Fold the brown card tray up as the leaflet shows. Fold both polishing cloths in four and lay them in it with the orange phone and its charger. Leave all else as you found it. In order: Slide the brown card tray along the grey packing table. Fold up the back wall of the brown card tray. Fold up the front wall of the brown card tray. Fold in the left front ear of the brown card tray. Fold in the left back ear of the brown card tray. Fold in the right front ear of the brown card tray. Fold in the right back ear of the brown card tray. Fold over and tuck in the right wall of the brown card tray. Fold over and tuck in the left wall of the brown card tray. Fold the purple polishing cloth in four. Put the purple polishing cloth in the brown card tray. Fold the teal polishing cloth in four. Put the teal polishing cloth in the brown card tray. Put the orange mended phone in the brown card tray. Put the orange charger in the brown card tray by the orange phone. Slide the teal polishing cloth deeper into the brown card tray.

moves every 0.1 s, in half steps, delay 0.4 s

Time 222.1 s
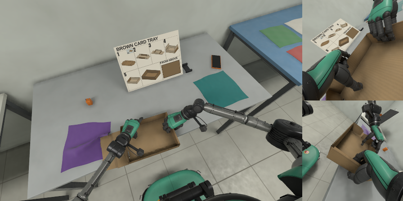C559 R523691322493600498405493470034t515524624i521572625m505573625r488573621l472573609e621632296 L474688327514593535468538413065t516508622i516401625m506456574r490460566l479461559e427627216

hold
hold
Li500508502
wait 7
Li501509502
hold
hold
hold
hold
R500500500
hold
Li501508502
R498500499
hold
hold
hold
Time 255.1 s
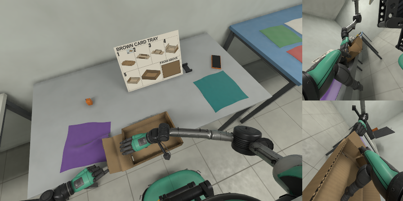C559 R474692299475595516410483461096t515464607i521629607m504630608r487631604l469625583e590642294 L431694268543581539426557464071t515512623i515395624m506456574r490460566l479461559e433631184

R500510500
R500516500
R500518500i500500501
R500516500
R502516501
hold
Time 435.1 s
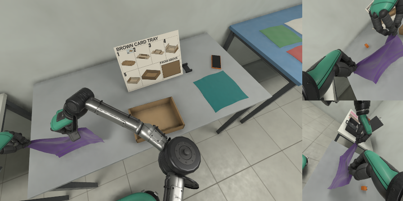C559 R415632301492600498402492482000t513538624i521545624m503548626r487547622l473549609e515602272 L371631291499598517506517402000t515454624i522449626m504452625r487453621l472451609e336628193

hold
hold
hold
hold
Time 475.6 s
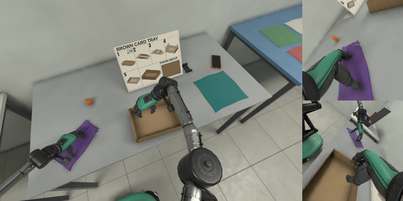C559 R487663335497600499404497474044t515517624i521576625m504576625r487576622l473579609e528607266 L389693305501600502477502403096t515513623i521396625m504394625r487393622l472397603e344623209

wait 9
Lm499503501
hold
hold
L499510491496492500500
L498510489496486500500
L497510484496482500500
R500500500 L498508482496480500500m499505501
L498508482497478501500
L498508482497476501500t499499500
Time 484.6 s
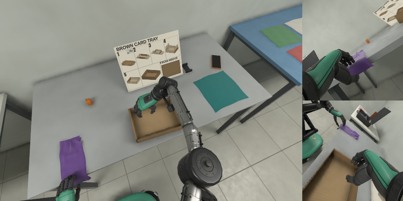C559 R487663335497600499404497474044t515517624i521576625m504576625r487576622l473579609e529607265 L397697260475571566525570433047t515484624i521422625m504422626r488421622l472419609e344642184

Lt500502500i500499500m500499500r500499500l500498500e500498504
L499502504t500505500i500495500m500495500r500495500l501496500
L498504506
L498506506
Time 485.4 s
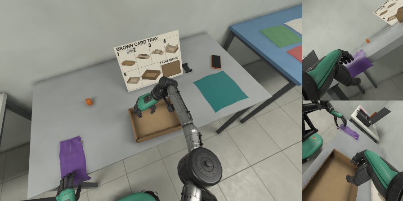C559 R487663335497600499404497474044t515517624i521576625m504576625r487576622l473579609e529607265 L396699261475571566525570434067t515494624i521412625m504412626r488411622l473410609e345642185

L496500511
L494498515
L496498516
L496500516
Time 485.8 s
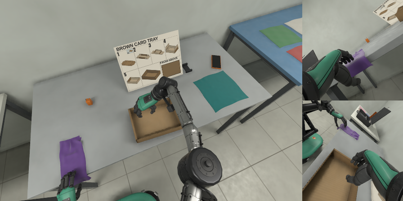C559 R487663335497600499404497474044t515517624i521576625m504576625r487576622l473579609e529607265 L396700262475571566525570433068t515495624i521412625m504412626r488411622l473410609e345642185

L497498514t500497500i500503500m500503500r500502500l500502500
L498496506t500491500i500509500m500508500r500508500l500507500
L500494500t500488500i500512500m500512500r500511500l500510500
L500494496t500489500i500512500m500512500r500512500
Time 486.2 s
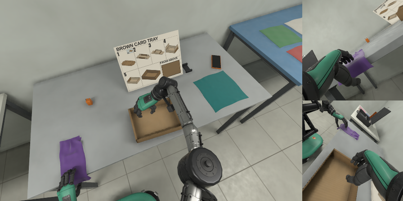C559 R487663335497600499404497474044t515517624i521576625m504576625r487576622l473579609e529607265 L395700265475571566525570433068t515495624i521412625m504412626r488411622l473410609e345642186

L502494494t500499500i500501500m500501500r500507500l499505499
L502494494t501488498i500506499m500503499r500507500l499506500
L502494494t502477495i500511498m500506498r500505500l500506500
L500494496t502477495i499513498
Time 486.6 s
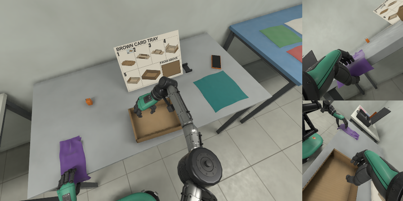C559 R487663335497600499404497474044t515517624i521576625m504576625r487576622l473579609e529607265 L395699266475571566525570433046t515484624i521424625m504423626r488422622l473421609e345641186

L501492498t501486497m500506499r500504500l500504500
L500492500t500495499i500502500m500503500r500505500l500505500
L500492500t499501501i500499501m500501501r500505500l500505500
L500492500t500500501m500501501r500504500l500504500
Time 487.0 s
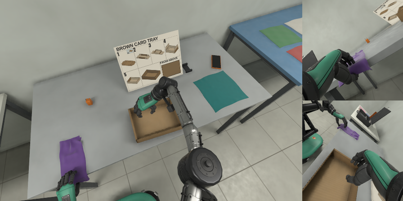C559 R487663335497600499404497474044t515517624i521576625m504576625r487576622l473579609e529607265 L395698265476571566525570433026t516472623i521433624m504429624r488429622l473427609e344641186

L501492498i500500501r500503500l500503500
L501492496t500497500i500502500m500502500r500503500l500503500
L502494494t500496500m500503500r500503500
L501496496t499506501i500495501m500497501r500493500l500493500
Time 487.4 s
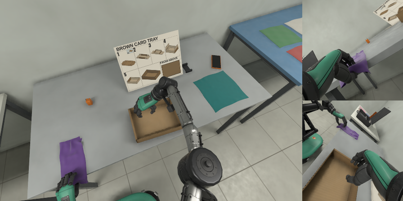C559 R487663335497600499404497474044t515517624i521576625m504576625r487576622l473579609e529607265 L395697264476571566525570433024t516472623i521434625m504432625r488434622l472433609e344641185

Lt499508501i500493501m500495501r500491500l500491500
Lm500495500
hold
hold
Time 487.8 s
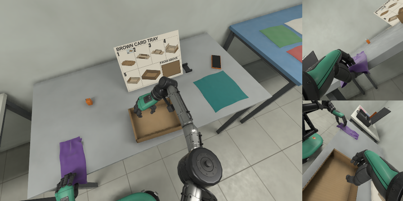C559 R487663335497600499404497474044t515517624i521576625m504576625r487576622l473579609e529607265 L396695263475571566525570433025t515473624i521433625m504432625r488434622l472432609e344641185

hold
hold
hold
hold
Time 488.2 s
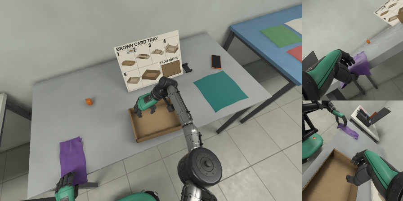C559 R487663335497600499404497474044t515517624i521576625m504576625r487576622l473579609e529607265 L396695263475571566525570434034t515478624i521429626m504429625r488428622l472426609e344641185

L501498498t500494500i500506500m500505500r500506500l500505500
L501498496m500510500
L500498494t500494500i500507500m500505500r500506499l500505500
L500498494t500495500i500506500m500505500r500506499l500505500
L500498494t500498500i500502500m501500500r500505500l500506500
L500498494t501491497i500505498m500503499r500507500l500508500
L500498494t500498500i500501500m500502500r500501500l501502500
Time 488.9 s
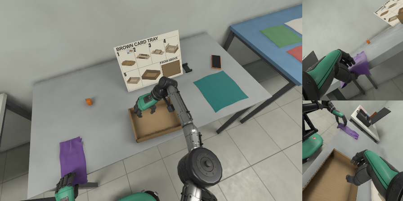C559 R487663335497600499404497474044t515517624i521576625m504576625r487576622l473579609e529607265 L396695263475571566525570434024t515473625i521434626m504435625r488433622l472431609e344641185

L502498494t501493498i500505499m500502500r500503500l501504500
L502498494t502482494i500511497m500504499r500503500
L502498494t504467484i499520492m500509496r500504500l500504500
L502500494t505466481i499520491m500511495r500503500
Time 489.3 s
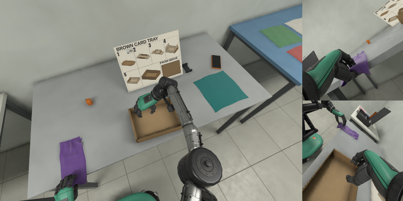C559 R487663335497600499404497474044t515517624i521576625m504576625r487576622l473579609e529607265 L396695262475571566525570434013t515467623i521439625m504437625r488440622l472438609e343641184

L502500494i499520491r500502500l500503500
L502500494r500502500
Lt504471482i497523490m501506498r500503500l500503500
Lt504472483m501507498r500503500
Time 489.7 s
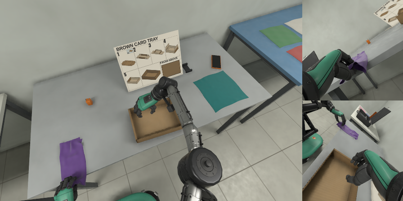C559 R487663335497600499404497474044t515517624i521576625m504576625r487576622l473579609e529607265 L396695261475571566525570433000t516457621i520444624m504443623r488443622l473441609e343641184

L501500498i496524489r500503500l500502500
Lt505471482i497525488m501508497l500502500
Lr500502500l500502500
hold
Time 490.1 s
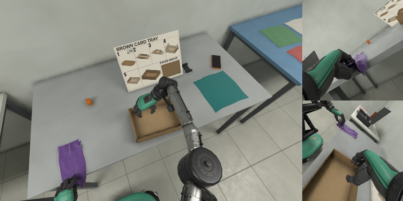C559 R487663335497600499404497474044t515517624i521576625m504576625r487576622l473579609e529607265 L397695260475571566525570433000t516453620i523443625m504446622r488446622l472445610e343641183

Lt505470482l500501500
L499496502
L497486503496500499500i497526488
L496478505493500497500t505470481m500509496r500501500l500501500
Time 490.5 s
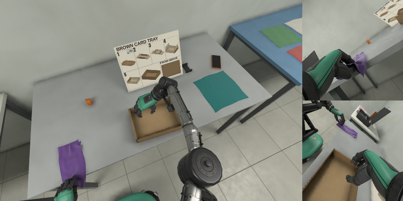C559 R487663335497600499404497474044t515517624i521576625m504576625r487576622l473579609e529607265 L397695260475571566525570433000t516453620i522443626m505447623r488449622l472447610e343641183

L498476506493500497500i497527487
L498478506493500497500t505469480m500510496l500501500
L498478506493500497500i497527487r500501500
L497476507493500497500
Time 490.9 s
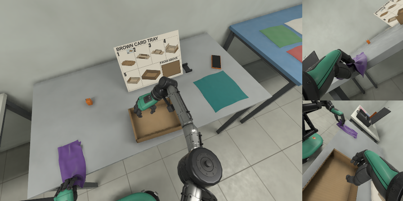C559 R487663335497600499404497474044t515517624i521576625m504576625r487576622l473579609e529607265 L396693260476572565525569432000t516452621i522443626m505446623r488450622l472448610e342640183

L496478509493500497500i497528487l500501500
L494480511493500497500r500501500
L496480511493500497500e490484509
L496480511493500497500m501510496
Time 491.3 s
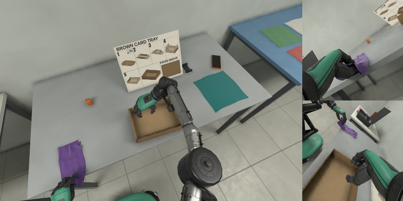C559 R487663335497600499404497474044t515517624i521576625m504576625r487576622l473579609e529607265 L396689261477576561527565429000t515453621i522443626m504447624r488451622l472449610e340638183

L496480511491500496500
L494482511491500496500t506468479
L494480511493500497500t506467479i497528486r500501500l501501500
L494480511493500497500m502509495
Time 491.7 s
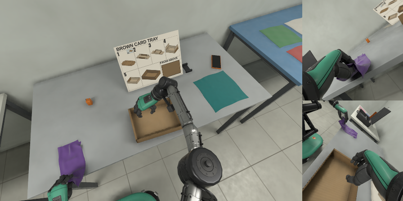C559 R487663335497600499404497474044t515517624i521576625m504576625r487576622l473579609e529607265 L395685263479580556528560425000t515453621i522444627m504447624r488452622l472450610e338635184

L496480511493500497500
L497484507493500497500
hold
hold
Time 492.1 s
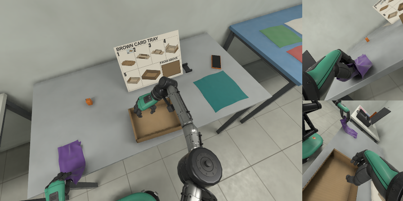C559 R487663335497600499404497474044t515517624i521576625m504576625r487576622l473579609e529607265 L394681265481584552530555422000t515453621i522443627m503448624r488452622l472450610e336632185

L500500500
hold
hold
hold
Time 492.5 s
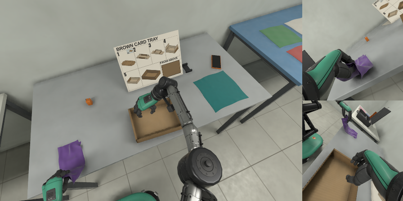C559 R487663335497600499404497474044t515517624i521576625m504576625r487576622l473579609e529607265 L394679266482586548530551420000t516453621i522443627m505448624r488453622l473451610e335631185

Li497529486
hold
hold
hold
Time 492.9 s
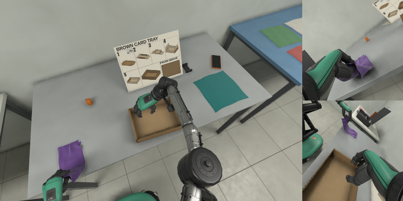C559 R487663335497600499404497474044t515517624i521576625m504576625r487576622l473579609e529607265 L394679266482586548530551420000t516453621i522443627m505448624r488453622l473451610e335631185

hold
hold
L495492509493500497500
L492484516483498494500
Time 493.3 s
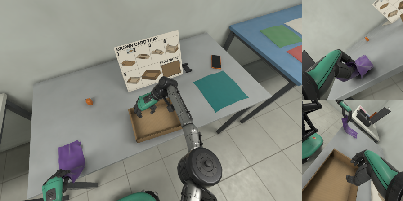C559 R487663335497600499404497474044t515517624i521576625m504576625r487576622l473579609e529607265 L394679266482586548530551420000t516453621i522443627m505448624r488453622l473451610e335631185

L490478522479498492500
L490478522478498492500
L490478522478498492500
L490480522478500492500e492476522
L489484524476500491500
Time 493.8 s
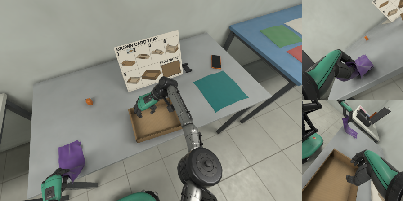C559 R487663335497600499404497474044t515517624i521576625m504576625r487576622l473579609e529607265 L393677268484590542532545417000t516453621i522443627m505448624r488453622l473451610e334629187

L488490527474500490500
L488494527474498490500
L488494527472498489500
L488494527472500489500
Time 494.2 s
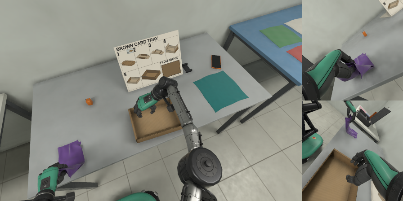C559 R487663335497600499404497474044t515517624i521576625m504576625r487576622l473579609e529607265 L391673272489596527535529411000t516453621i522443627m505448624r488453622l473451610e333625191

L488494527472500489500
L488498525475500488500
L488502525475498488500
L488506525475498488500
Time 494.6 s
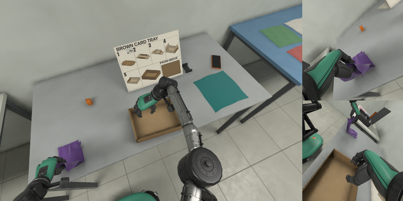C559 R487663335497600499404497474044t515517624i521576625m504576625r487576622l473579609e529607265 L389672277497600508538509408000t516453621i522443627m505448624r488453622l473451610e334622196

L488506525474498490500e516488532
L488506525474500490500e517486534
L489504524474500490500
L489506524475498488500
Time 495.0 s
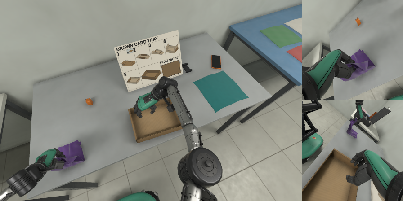C559 R487663335497600499404497474044t515517624i521576625m504576625r487576622l473579609e529607265 L387672282505599489538488408000t516452621i522443627m505448624r488453622l473451610e336621202

L489506524476498489500
L489510524476500489500
L490512522476500491500
L492516521476500491500
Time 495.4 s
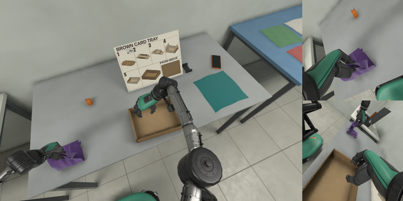C559 R487663335497600499404497474044t515517624i521576625m504576625r487576622l473579609e529607265 L384674287513594468537466413000t516452621i522443627m505447624r488453622l473451610e341619209

L492516521476500491500
L490516520476500489500
L490516520476500489500
L490516520476500491500
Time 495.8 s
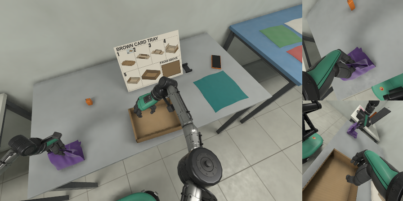C559 R487663335497600499404497474044t515517624i521576625m504576625r487576622l473579609e529607265 L383676290519587455534451420000t516452621i522443627m505447624r488453622l473451610e347618216

L492514521478500492500
L494508511485500494500
L497502503
hold
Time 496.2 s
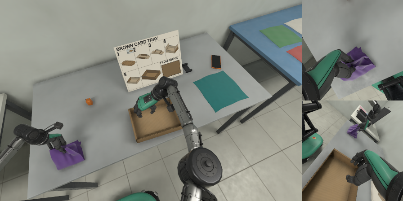C559 R487663335497600499404497474044t515517624i521576625m504576625r487576622l473579609e529607265 L381679294526574438529433432000t516452621i522442627m505447624r488453622l473451610e359616225

hold
hold
hold
hold
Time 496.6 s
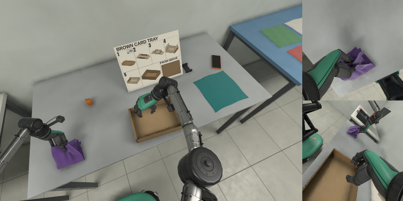C559 R487663335497600499404497474044t515517624i521576625m504576625r487576622l473579609e529607265 L381680296528569433527428436000t516452621i522442627m505447624r488453622l473451610e366614229

L500500500
hold
hold
hold
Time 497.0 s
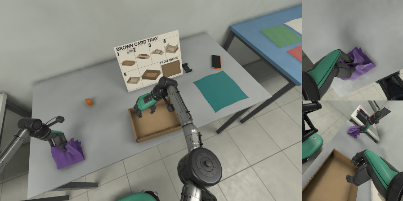C559 R487663335497600499404497474044t515517624i521576625m504576625r487576622l473579609e529607265 L381680296528569434527428436000t516452621i522442627m505447624r488453622l473451610e366614229

hold
L500500500
L499504504
L497510507
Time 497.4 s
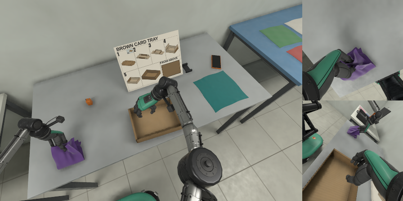C559 R487663335497600499404497474044t515517624i521576625m504576625r487576622l473579609e529607265 L381680296528569434527428436000t516452621i522442627m505447624r488453622l473451610e366614229

L496514509
L496512509t505469480
L498508506t503480489i498521491m500504497r499495500l499495500
L499502502t500502499i499503497m499494500r499486501l499490501
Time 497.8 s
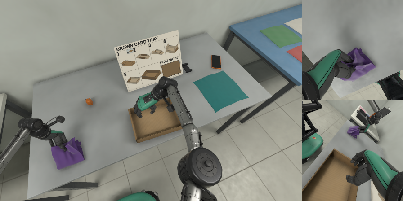C559 R487663335497600499404497474044t515517624i521576625m504576625r487576622l473579609e529607265 L380681296528569434527428436000t516452621i522442627m505447624r488453622l473451610e368614230

L500500500502500501500t498519503i497489499m499486501r500483500l499482501
L498498499t497523504i493487499m499486501r501488500l500488500
Lt499523504i496489499m500489501r501491499l500490499
Lt499509501i499497499m500497500l501495499
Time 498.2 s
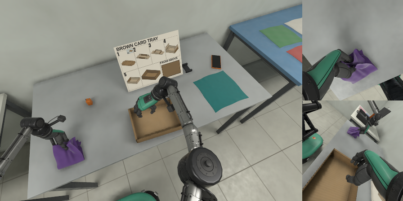C559 R487663335497600499404497474044t515517624i521576625m504576625r487576622l473579609e529607265 L380683298528569434527428436000t517453620i526443626m504444624r487444622l472444610e372612232

Lt500501500
L500498500502500501500i501501501
hold
hold
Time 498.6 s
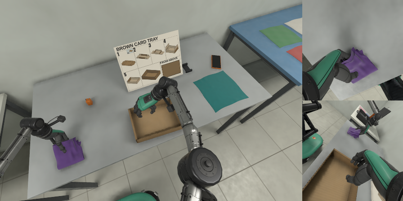C559 R487663335497600499404497474044t515517624i521576625m504576625r487576622l473579609e529607265 L380683298528570434527428436029t515476625i520432625m504432625r488433621l472432610e371613231

L500498500
L499498502502500501500t500502500i500498500m500498500r500497500l500497500
L496496511507500503500t500504500i500496500m500496500r500496500l500496500
L491494518513500505500
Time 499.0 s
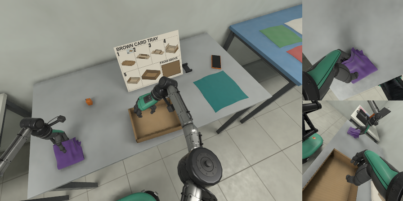C559 R487663335497600499404497474044t515517624i521576625m504576625r487576622l473579609e529607265 L380683298528571435528429435027t515474625i521432626m504432625r488432621l473430609e370613231

L492492522515500506500
L490494522514500508500
L490494522516500508500
L492494522517500506500
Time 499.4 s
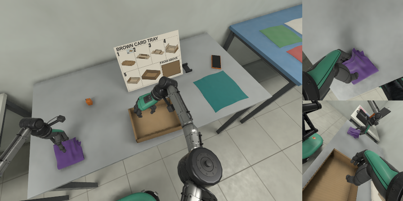C559 R487663335497600499404497474044t515517624i521576625m504576625r487576622l473579609e529607265 L379682300526574438529433432033t515477625i521429626m504429625r488429621l473427609e368613230

L492494521517500506500
L492492521517500506500t500502500i500498500m500498500r500498500l500498500
L490484520521500508500t500503500i500497500m500497500r500497500l500497500
L489476517522498508500
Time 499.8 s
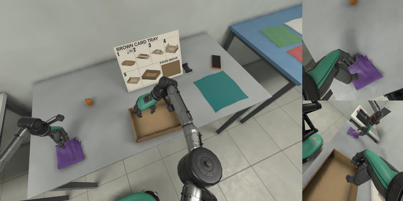C559 R487663335497600499404497474044t515517624i521576625m504576625r487576622l473579609e529607265 L377681305522582447532442425034t515478625i521429626m504428625r488428621l473426609e365613229

L492470514524500511500e455494479
L493472512524500511500e460492481
L497480507515500506500
L499492502
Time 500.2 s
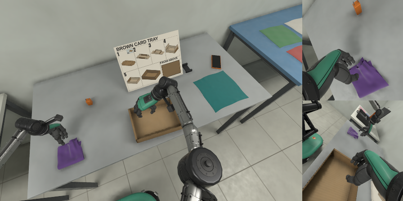C559 R487663335497600499404497474044t515517624i521576625m504576625r487576622l473579609e529607265 L375679310518589458535455418039t515480625i521426626m504426625r488426621l473424609e360614226

L500500500500500500500
hold
L501500498t500501500i500499500m500499500r500499500l500499500
L506504489506500502500
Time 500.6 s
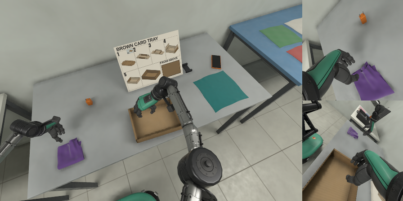C559 R487663335497600499404497474044t515517624i521576625m504576625r487576622l473579609e529607265 L374675312514594469537466414040t515481625i521426626m504426625r488425621l473424609e354613223

L508510478509502504500l500499500
L513514466513502505500
L515518461515502506500
L518520458519502507500
L519520456519502507500
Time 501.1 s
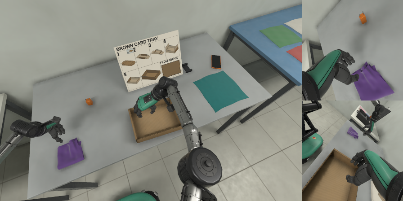C559 R487663335497600499404497474044t515517624i521576625m504576625r487576622l473579609e529607265 L374676311512595471537468413042t515481625i521425626m504425625r488425621l472423609e352614221

L519520456519502507500
L518520458517502506500
L516516463513502505500
L513514471511502504500
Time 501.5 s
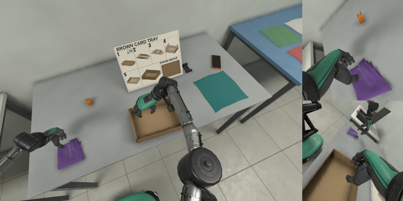C559 R487663335497600499404497474044t515517624i521576625m504576625r487576622l473579609e529607265 L377679303507598482537481409042t515481625i521425626m504425625r488424621l472423609e344618212

L507514481507502503500
L504516491504500501500e496502494
L502516494504500501500
L502518494
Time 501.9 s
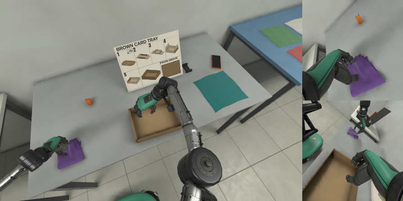C559 R487663335497600499404497474044t515517624i521576625m504576625r487576622l473579609e529607265 L380683296503600493536493407042t515481625i521425626m504425625r488424621l472423609e340622205

L503520493504502501500
L503520493504502501500
L504522491506500502500
L503522493504500501500
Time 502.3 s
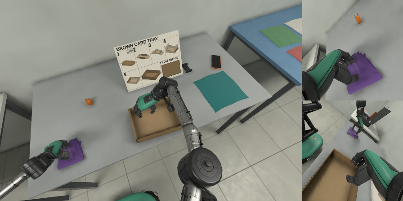C559 R487663335497600499404497474044t515517624i521576625m504576625r487576622l473579609e529607265 L381687294501600497536497407042t515481625i521425626m504425625r488424621l472423609e339623204

L502518494504500501500
L502514494
L504508489502500501500
L506504485
